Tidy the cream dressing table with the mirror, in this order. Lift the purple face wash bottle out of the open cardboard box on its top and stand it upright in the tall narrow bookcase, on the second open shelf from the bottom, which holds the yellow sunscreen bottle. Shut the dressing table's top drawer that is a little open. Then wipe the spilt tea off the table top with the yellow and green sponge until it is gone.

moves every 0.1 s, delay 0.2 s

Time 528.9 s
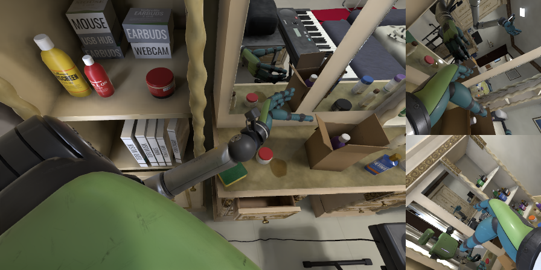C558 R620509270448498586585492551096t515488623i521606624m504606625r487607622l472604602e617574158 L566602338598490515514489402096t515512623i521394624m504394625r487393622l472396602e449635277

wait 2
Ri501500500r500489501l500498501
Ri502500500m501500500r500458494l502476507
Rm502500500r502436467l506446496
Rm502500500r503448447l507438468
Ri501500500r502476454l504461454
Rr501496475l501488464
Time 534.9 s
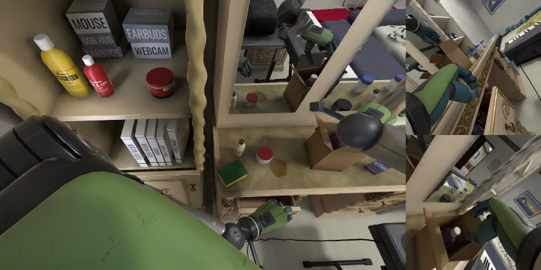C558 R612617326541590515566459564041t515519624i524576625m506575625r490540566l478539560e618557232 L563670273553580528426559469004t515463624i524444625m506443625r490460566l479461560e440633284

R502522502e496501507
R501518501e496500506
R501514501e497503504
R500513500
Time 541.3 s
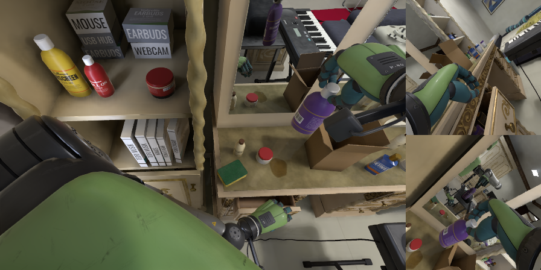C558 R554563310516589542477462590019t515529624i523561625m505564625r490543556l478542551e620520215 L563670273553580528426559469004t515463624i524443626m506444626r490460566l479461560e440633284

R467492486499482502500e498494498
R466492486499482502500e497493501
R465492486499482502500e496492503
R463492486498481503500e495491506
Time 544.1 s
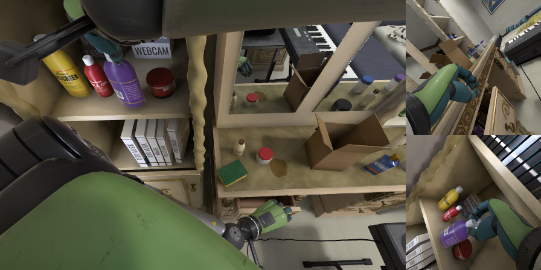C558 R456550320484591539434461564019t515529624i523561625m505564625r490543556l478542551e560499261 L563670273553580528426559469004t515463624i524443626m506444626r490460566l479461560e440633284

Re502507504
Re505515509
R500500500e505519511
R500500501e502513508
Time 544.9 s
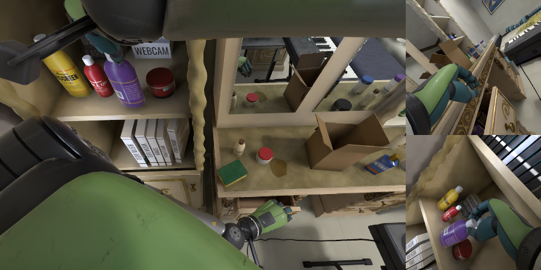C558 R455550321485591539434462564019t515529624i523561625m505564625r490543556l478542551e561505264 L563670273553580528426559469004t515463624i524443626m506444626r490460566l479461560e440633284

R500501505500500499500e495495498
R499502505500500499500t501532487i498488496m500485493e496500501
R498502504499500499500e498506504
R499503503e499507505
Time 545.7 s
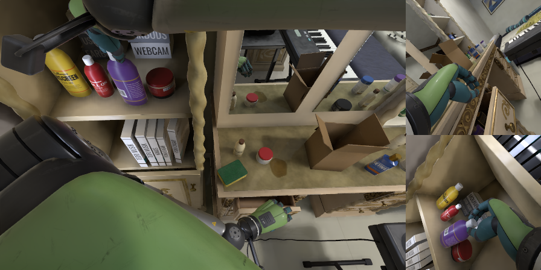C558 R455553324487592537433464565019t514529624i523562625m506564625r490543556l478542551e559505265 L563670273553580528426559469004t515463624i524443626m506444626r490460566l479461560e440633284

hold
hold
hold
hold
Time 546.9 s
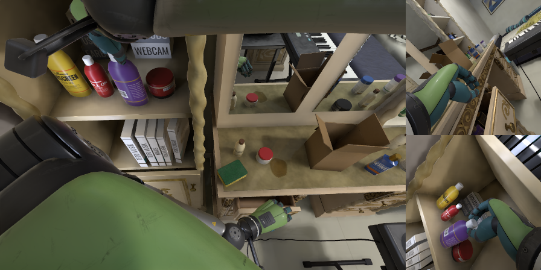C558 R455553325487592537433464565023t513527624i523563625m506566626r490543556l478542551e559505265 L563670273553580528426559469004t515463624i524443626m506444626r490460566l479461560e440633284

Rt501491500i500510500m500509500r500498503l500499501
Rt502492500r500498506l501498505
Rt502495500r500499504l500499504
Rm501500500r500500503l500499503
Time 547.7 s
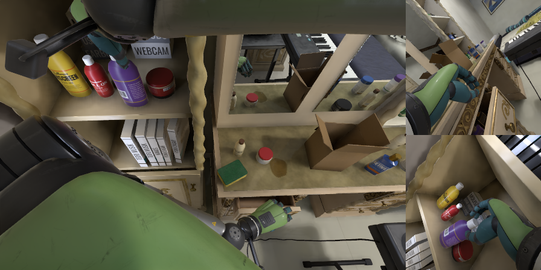C558 R455553324487592537433464565041t515519624i524574625m507575625r490541562l478540556e559505265 L563670273553580528426559469004t515463624i524443626m506444626r490460566l479461560e440633284

Rr500500502
Rr500500502
Rl501500501
R501497498501500500500r500499501l501500501
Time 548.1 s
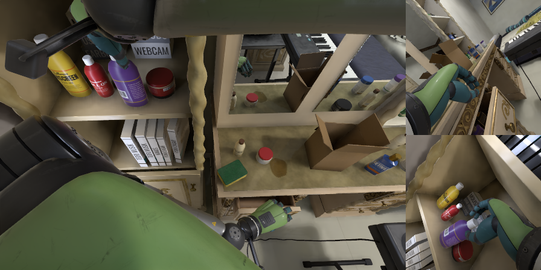C558 R455553324487592537433464565041t515519624i524574625m507574625r490541564l478540558e559505265 L563670273553580528426559469004t515463624i524443626m506444626r490460566l479461560e440633284

R501493496502499501500r500499501e503492494
R502491493503498503500l500500501e505487491
R504492490502497504500e511490491 Lt500499500i500501500m500501500
R509494485501495504500e517491489 L499503499501501501500t500495500i500506500m500506500
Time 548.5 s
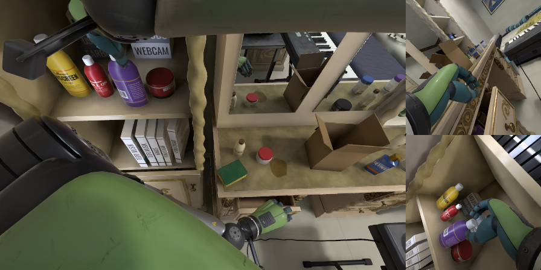C558 R455551323486591539433462564041t515519624i524574625m507574625r490540566l479540559e560502263 L563670273553580528426559469004t515463624i524443626m506444626r490460566l479461560e440633284

R514497480500493504500e523490485 L498508498503502502500
R517500476499491504500e528494484 L497515496506504503500t500495500
R519503475499489502500 L496521495508505504500t501493498i499505498m500504498
R522510474497487500500e531503486 L495526494511506505500t502482493i498509496m499509495r500500498l500499498
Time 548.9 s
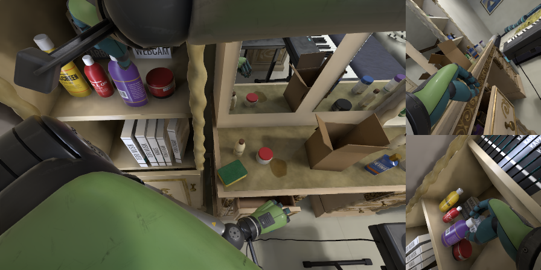C558 R459549316477589539431457558041t515519624i524574625m507574625r490540566l478540559e570499258 L562672273552581529424559473000t515459625i524448626m506449626r490460566l479461560e440633284

R526517470496486498500e530499482 L493531492513508506500t502482493r500500497l501500497
R529524469496487496500e526495479 L492535491514509507500t501488496i498506498m499506497r500500497l501499497
R530530471495489496500e520494480 L492536492514510507500t500497499i499501499m500501499r500500497l501499497
R529535476495493496500e519501486 L491537494514510506500t500498499i499502499r500500497l501500498
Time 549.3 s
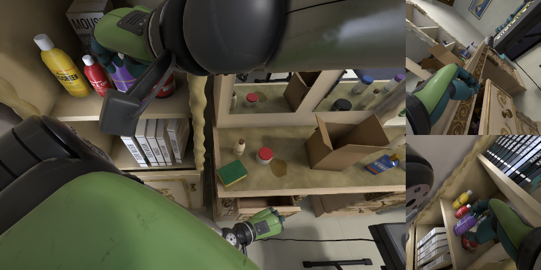C558 R469555303471591530420459545041t515519624i524574625m507574625r490540566l478540559e583499250 L560684270548579538417555491000t515456624i524450625m506450625r490460564l479461558e442633284

R528538481495497497500t500499500i500501500m500501500e521513493 L490540497514510506500t500498499i500501500l500500498
R527542484495500497500t500494500i500507500m500507500 L488542498514511506500r500499498
R527543488495504498500t500488500i500512500m500512500 L489540500513511505500i499502499
R526544492495507499500t500484500i500516500m500516500 L489537500512510504500r500499500
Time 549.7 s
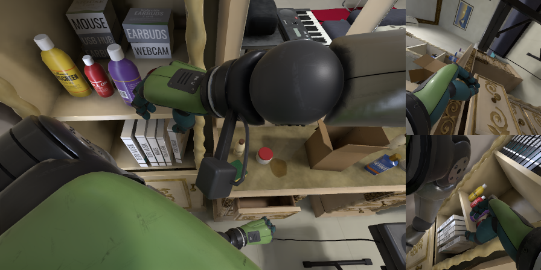C558 R484573292473594521415467541044t515518624i524576625m507576625r490540566l478540559e593506247 L555704268548573548413545519000t515458624i524449626m506449625r490460560l479460555e446633284

R526546496494508500500t500486500i500513500m499513500 L490534500511509504500i499502499
R525547499494510501500t500492500 L493527504509506503500
R524546501495512502500 L495519509506503503500
R524546504495512503500m500501500 L496512512504500502500
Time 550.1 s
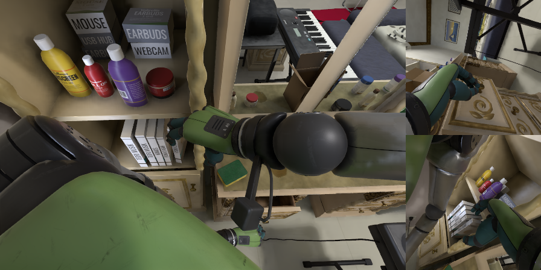C558 R494590289475595516419470551075t515502624i524592625m506592625r490540566l478540559e606530247 L551717268551568553414536536000t515458624i524449625m506449625r490459560l479460555e453634283

R524547507494513503500 L497507514502497501500
R523546510494513503500 L499502515501496500500
R523547511493512504500 L500500516500495500500
R523546513493511505500 L500500517500494501500
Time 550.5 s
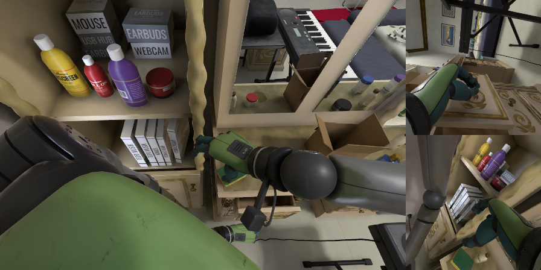C558 R505613292473596512434472570078t515500624i524593625m506593625r490540566l478540559e613555240 L550721275548566558413532536000t515458624i524449625m506449625r490459560l479460555e454634283

R523546515493511505500 L500500518500493500500
R523545517493509505500 L500500524501492500500
R523544520492507505500 L500501531501492500500t500496499
R520538519491504504500 L500501532501492500500
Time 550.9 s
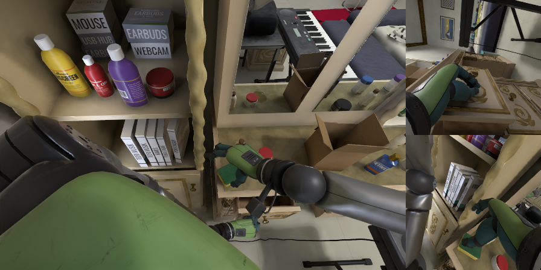C558 R514631297468594507447476581078t515500624i524593625m506593625r490540566l478540559e614569234 L549721278544567560410532530000t515457624i524449625m507448625r490459560l479460555e454634283

R517533517491502503500 L500501532501491500500
R514524515493500503500 L500501530501492500500i499503499
R510517512495500502500 L499501528502493500500
R506509507 L499501523502494500500
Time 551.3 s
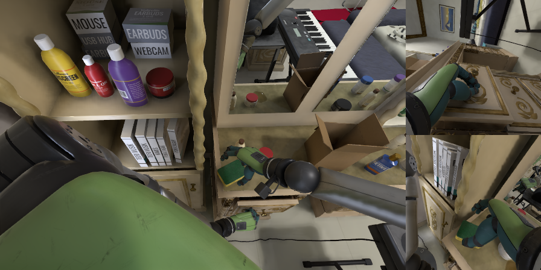C558 R522647304462593496452484586078t515500624i524593625m506593625r490540566l478540559e610563243 L549721286538567564408532521000t515457624i524449625m507447625r490459560l479460555e454634283

R502504502499500500500
hold
R500500501
hold
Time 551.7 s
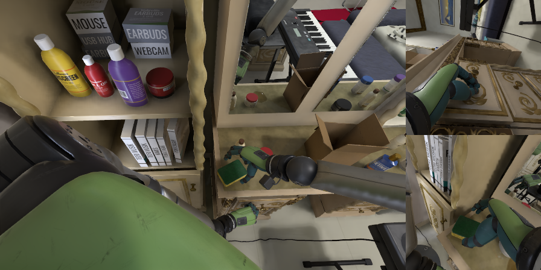C558 R524651307461592493452486587078t515500624i524593625m506593625r490540566l478540559e608560247 L549721290535566566407532517000t515457624i524449626m507447625r490459560l479460555e455634283

Lt501497499
L498501514
L498501517501497500500
L498501519
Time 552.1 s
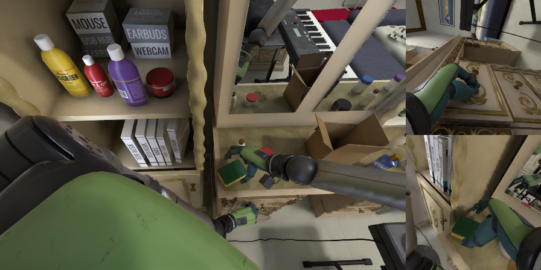C558 R524651307461592493452486587078t515500624i524593625m506593625r490540566l478540559e608559247 L549721290535566566407532517000t515457624i524449626m507447625r490459560l479460555e455634283

L499501519502497500500m499505499
L499501519
L498500519
L498501520
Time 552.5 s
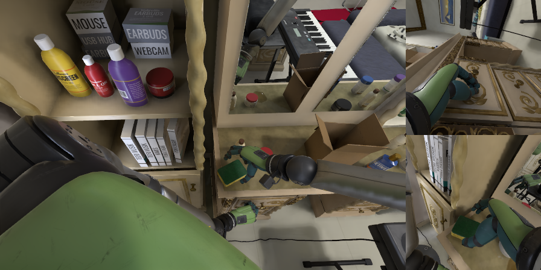C558 R524651307461592493452486587078t515500624i524593625m506593625r490540566l478540559e608559247 L549721292534566567407532516000t515457624i524449626m507447625r490459560l479460555e455634283

L498501520
L498501519
L498501519
L498501519
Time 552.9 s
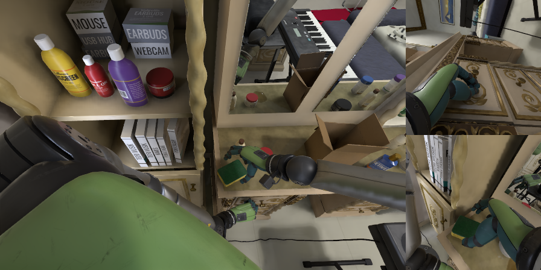C558 R524651307461592493452486587078t515500624i524593625m506593625r490540566l478540559e608559247 L549721295534566567407533515000t515457624i524449626m507447625r490459560l479460555e455634285

L498501520
L498501520
L498501520
L497501520
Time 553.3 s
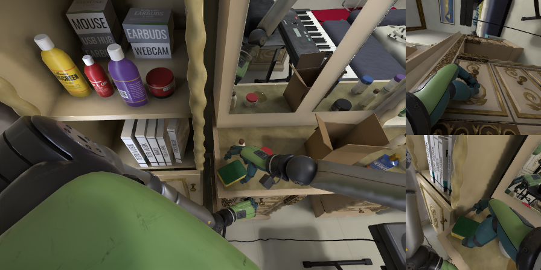C558 R524651307461592493452486587078t515500624i524593625m506593625r490540566l478540559e608559247 L549721297534566567407533516000t515457624i524449626m507448625r490459560l479460555e455633286

L497501523
L498501525i500502499
L500500500500499500500
L499500500501498500500
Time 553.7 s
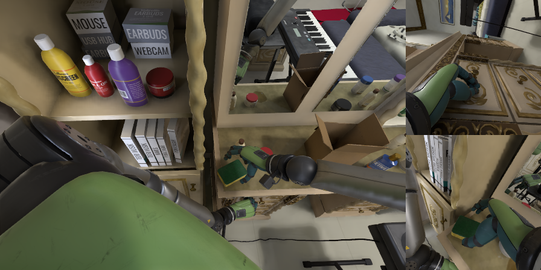C558 R524651307461592493452486587078t515500624i524593625m506593625r490540566l478540559e608559247 L549721297535566566407533516000t515457624i524449626m507447625r490459560l479460555e455633287

L500501501t500497499
hold
hold
hold
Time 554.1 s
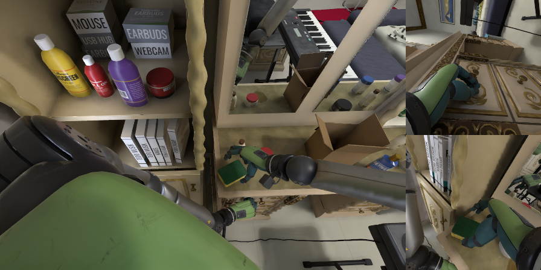C558 R524651307461592493452486587078t515500624i524593625m506593625r490540566l478540559e608559247 L549721297534566567407533515000t515458624i524449625m507449625r490459560l479460555e455634285

R499508502498500499500 L498501493501500500500i499502499
R498517503496500499500 L497501484501502500500
R496522504496499499500 L496500475500505500500
R497523504496499499500 L496499472500507500500
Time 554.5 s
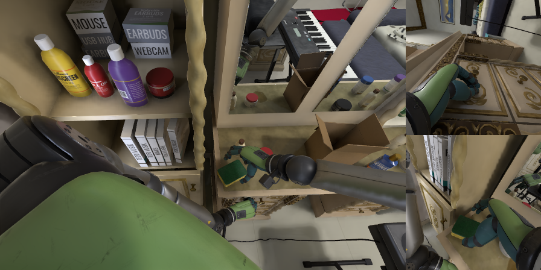C558 R524654307462592490452489587078t515500624i524593625m506593625r490540566l478540559e605559250 L548722293535565567407532516000t515458624i524449625m506449625r490459560l479460555e455634284

R499519503 L497500475500506500500
R500514501 L498500481500504500500
R500508499 L499500489
L500500496500501500500
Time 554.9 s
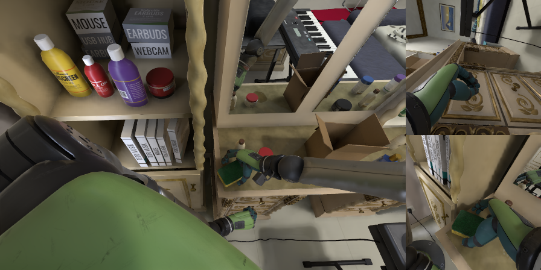C558 R523662308463592486451493587078t515500624i524593625m506593625r490540566l478540559e599560256 L548721284540565565408532524000t515458624i524449625m506449625r490459560l479460555e453634282

L500500500i499503500
R500500500t500503500i500496500m500497500
Rt500509500i500490500m500492500
Rt500513500i500487500m500488500 Lt500497499i499502499l500500501
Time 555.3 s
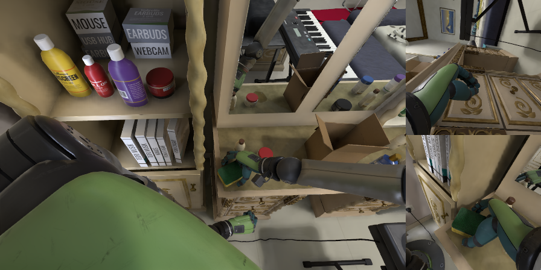C558 R523664308463592487451493587078t515500624i524593625m506593625r490540566l478540559e599561256 L547721282541565564409532525000t515458624i524449626m506449625r490459560l479460555e453634282

Rt500512500i500487500m500488500 Lt500498499m500502499r500500501
Rt500511500i500487500m500488500 Lr500500502
Rt500511500i499495500m500489500 Ll501500501
Rt500499500i499495500m500494500 Lt501495498
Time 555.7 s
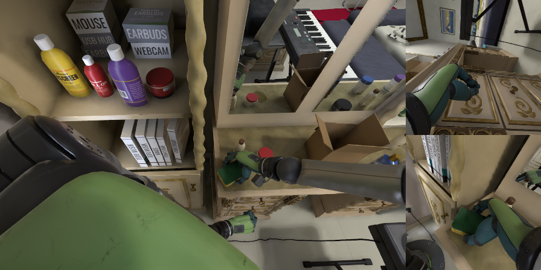C558 R523664308463592487451493587056t515510624i524581625m506582626r490540566l478540559e599561256 L547721282541565564409532525000t514459625i523452625m506450625r490459561l478460555e453634282

Rt501499500i499499500m500499499
Rt501513498i499492499m500493497r500501499l501500499 Lr500500499
Rt502529496i499486498m500487496r500500497l501500497 Ll500500499
Rt503538491i499481496m500483494
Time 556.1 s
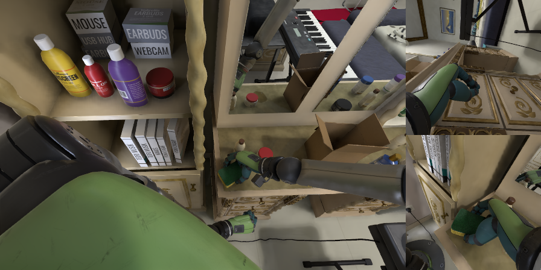C558 R523664308463592487451493587054t515509625i524577625m506577626r490540566l478540559e599561256 L547721282541565564409532525000t514460624i523452625m507450625r490459562l479460556e453634282

Rt503534491i499482496m499483495r500500497
Rt502526492i499484496m499485496r500500497l500500498
Rt501515496i499489498m499489498r500500497l500500498 Li501499500
Rt500508498i499492499m500493499r500500497l500500498 Lt501496498
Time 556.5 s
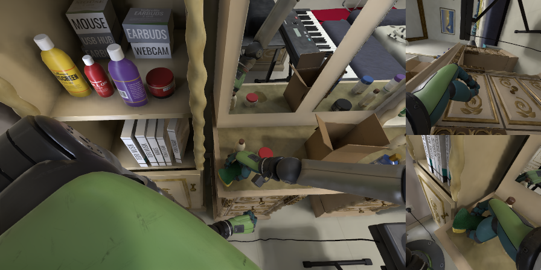C558 R523664308463592487451493587023t516529622i523568624m506567623r490540563l479540556e599561256 L547721282541565564409532525000t514460624i523452625m507450625r490459561l479460555e453634282

Rt500505499i499494499m500495499r500500497l500501498 Lr500500499
Rt500504500i500494500m500495500l500501498
Rt500504500i500495500m500496500r500501498l500501498 Lt500496499i500498500
Rt500504500i500496500
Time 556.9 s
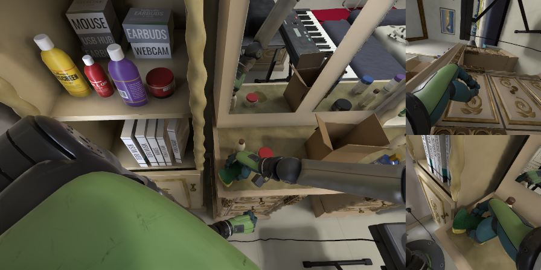C558 R523664308463592487451493587027t515524624i523567625m506566625r490540559l479540554e599561256 L547721282541565564409532525000t514460624i523453625m507450625r490459561l479460555e453634282

Rr499502500
Rt500506499r499501502l500500502 Li501498500
Rt501506499m500496499r500500503l501499503
R501497499i500496499r500500503
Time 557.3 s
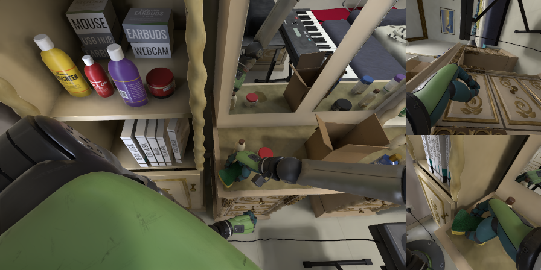C558 R523663308463592487451493587034t515519625i524568626m506567626r490541558l478541552e599561256 L547721282541565564409532525000t514460624i523453625m507450625r490459560l479460555e453634282

R504490498499501500500t501507499r500500503l501499503
R511485496500504500500m500496499
R521486492500509500500t500507499r500499502
R529490490500513500500r500499502l500500501
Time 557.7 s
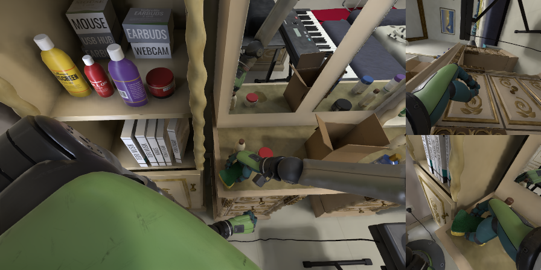C558 R525661307463592487452493588036t515517625i524568626m506568626r490541562l479540556e602559253 L547721282541565564409532525000t514460624i523453625m507450625r490459560l479460555e453634282

R533494490500516500500i499496499l500500501
R534497491500517500500
R535499492500518500500l500500501
R534500494500518500500
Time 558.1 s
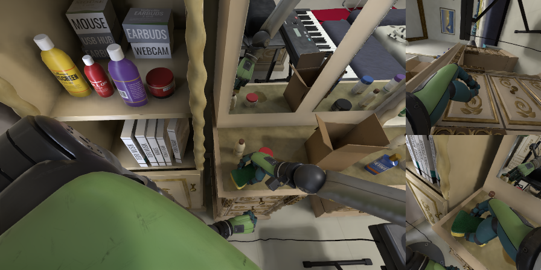C558 R537657304461592495472493596038t514516625i524568626m507568627r490540564l479540557e616573228 L547721282541565564409532525000t514460624i523453625m507450625r490459560l479460555e453634282

R534502496500518500500
R533503498500518500500
R533504499500518500500
R531505500500517500500
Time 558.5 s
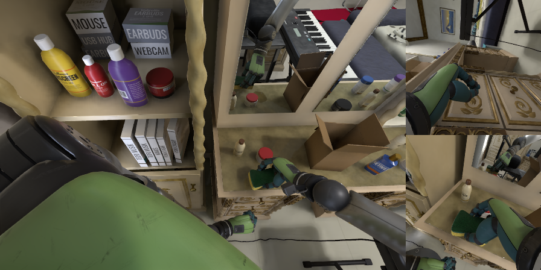C558 R552657302461592505499494600038t514516625i524568626m507568627r490540564l478540558e619583210 L547721282541565564409532525000t514460624i523453625m507450625r490459560l479460555e453634282

R527507501500514500500r500500501
R522510501501510500500
R514513501501505500500
R508512500500502500500
